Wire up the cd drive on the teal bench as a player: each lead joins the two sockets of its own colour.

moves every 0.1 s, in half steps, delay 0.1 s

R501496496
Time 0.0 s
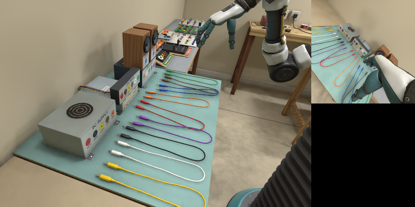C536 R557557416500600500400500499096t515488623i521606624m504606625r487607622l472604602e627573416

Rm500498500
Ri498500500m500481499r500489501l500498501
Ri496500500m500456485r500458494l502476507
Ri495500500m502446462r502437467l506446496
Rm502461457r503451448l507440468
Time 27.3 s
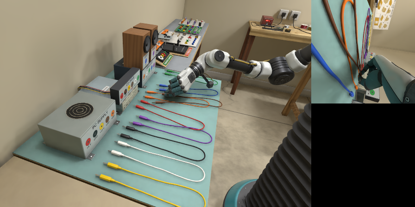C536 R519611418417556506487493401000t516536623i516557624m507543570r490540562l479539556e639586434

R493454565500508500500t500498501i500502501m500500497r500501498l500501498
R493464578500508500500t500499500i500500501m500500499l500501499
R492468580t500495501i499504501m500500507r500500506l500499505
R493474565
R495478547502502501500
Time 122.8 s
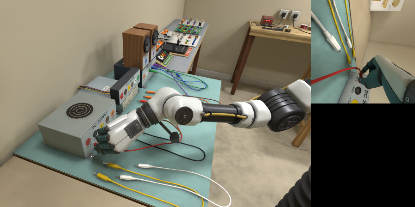C536 R468604335420556523468493406000t513536624i517557626m506545563r490543556l478542551e592579352

hold
R502496501
R499498502500502500500
R497496503500504500500
R495496503
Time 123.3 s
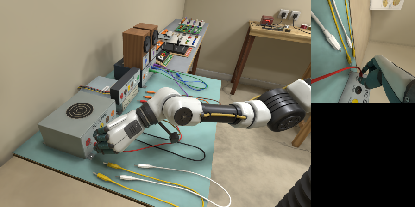C536 R468605336421556524467493406000t514536624i516558626m507545564r490542557l478542552e592579352

R493496502
R495496503
R497494501
hold
hold
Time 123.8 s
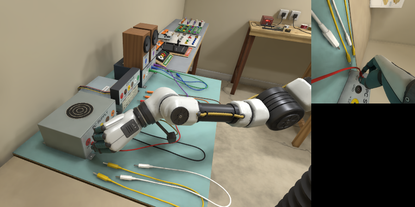C536 R466605336421556524466493406000t514536624i516558626m507545564r490542557l478542552e590577352

hold
R500494500t502510497i501490496
R498494499i501489496r500501499
R497494501l501500499
R497496501t502512497i502489496m500500499
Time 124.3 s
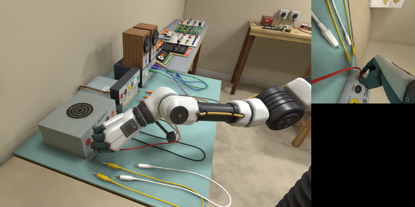C536 R466604337421556524466493406000t514536624i516557626m507545564r490543557l478542552e590577352

Rt501514496i502487495
Rt502516495i503485494
Rt502518494i503484494
Rt502520493i503482493
Rt502522492i502480492
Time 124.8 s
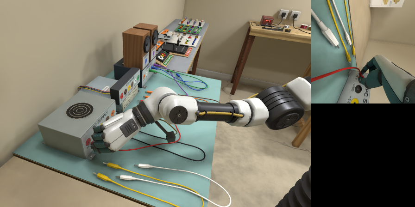C536 R465604337421556524466493406000t514536625i517557626m507545563r490543556l479542551e589577352

Rr499500499
R497494501i502480491
hold
R496494499
R496496499t505520492i496481491
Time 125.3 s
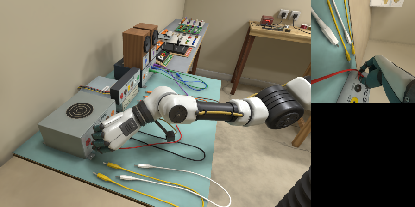C536 R465604337421556525466493406000t512538624i524555626m507545563r490543556l478542551e589576352

R494496498t508519493
R491496501
R486496504t511520493i502482492
R487496506
R492496504
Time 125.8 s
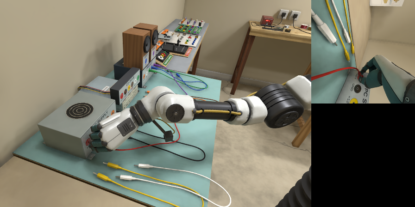C536 R463604337421556524466493406000t514537625i520555625m507545563r490543556l478542551e588575351

R495500503t505521492i498481491
hold
hold
Rt505521492i503483493
Rt505522491i503482493
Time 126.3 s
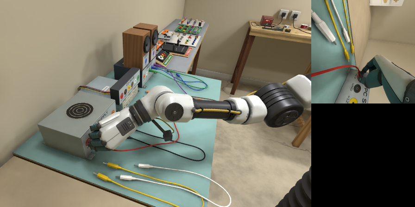C536 R463604337421556524466493406000t516537625i516555625m507545563r490543556l478542551e587574351

R494500504t506528487i505477489
R490500505t505529487i505475488
R487500506
R485502506t503528487
R486504504
